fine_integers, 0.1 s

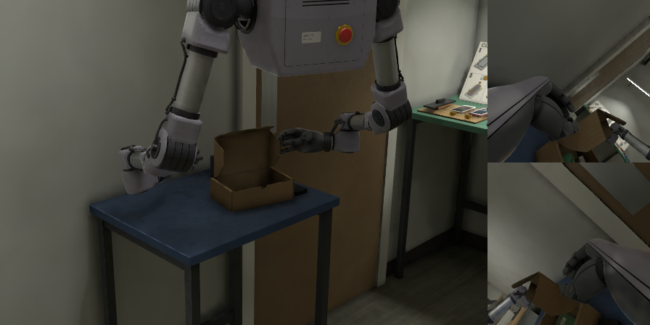R 407 -173 144, -27 96 -1, 96 27 7, 17, tips 15 31 124, 22 62 125, 5 63 126, -12 63 121, -32 64 110. L 386 137 144, -14 -99 -2, -99 14 -8, 17, tips 15 -31 124, 22 -63 126, 5 -62 125, -12 -63 121, -32 -64 109. Base. Camera -1439 848 796, 85 -41 -33, -43 -90 0
40746,-17272,14436,-9706,-13833,-10500,1653,1468,3102,12404,2183,6237,12488,500,6272,12561,-1221,6314,12138,-3155,6371,10966,38585,13662,14432,10793,-13376,11565,1709,1518,-3054,12434,2186,-6286,12561,500,-6239,12499,-1221,-6308,12143,-3163,-6407,10950,0,0,0

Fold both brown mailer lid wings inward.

40696,-16914,14438,-9706,-13833,-10501,1681,1455,3076,12408,2175,6256,12493,500,6242,12568,-1257,6360,12142,-3139,6371,10967,38568,13393,14439,10804,-13317,11537,1681,1520,-3032,12403,2183,-6334,12525,500,-6295,12514,-1263,-6277,12145,-3182,-6397,10952,-6,18,-1
